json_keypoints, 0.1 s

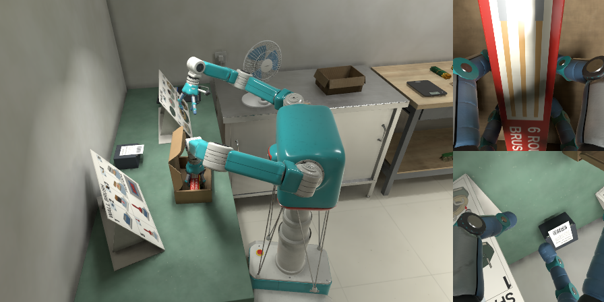R 575 -241 255, 25 24 -94, 80 49 34, 36, tips 0 -25 123, 97 0 108, 0 25 123, -96 0 108. L 502 35 17, 5 0 -100, -58 -81 -3, 54, tips 0 34 122, 33 0 122, 0 -33 122, -35 0 122. Base. Camera 220 1138 1045, 9 -79 -60, -99 -10 -2
{"right": {"points": [545.4, -270.6, 367.4, 552.7, -255.3, 245.3, 597.5, -227.7, 264.3], "thumb": [0.0, -24.7, 123.2], "index": [96.5, 0.0, 108.3], "middle": [0.0, 24.7, 123.4], "ring": [-96.4, 0.0, 108.3]}, "left": {"points": [495.7, 35.2, 136.7, 480.6, 4.8, 15.8, 523.7, 64.8, 18.0], "thumb": [0.0, 34.2, 122.1], "index": [33.4, 0.0, 122.3], "middle": [0.0, -33.1, 121.9], "ring": [-34.7, 0.0, 122.2]}, "base": [0.0, 0.0, 0.000]}

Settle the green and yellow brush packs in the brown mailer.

{"right": {"points": [545.4, -270.6, 367.3, 552.8, -255.2, 245.3, 597.4, -227.7, 264.2], "index": [96.6, 0.0, 108.6], "middle": [0.0, 24.3, 123.3], "ring": [-95.8, 0.0, 108.2]}, "left": {"points": [493.8, 38.6, 136.2, 482.2, 14.1, 15.6, 518.0, 62.1, 17.2], "thumb": [0.0, 32.2, 121.1], "index": [29.4, 0.0, 121.3], "middle": [0.0, -29.1, 120.9], "ring": [-30.7, 0.0, 121.2]}}
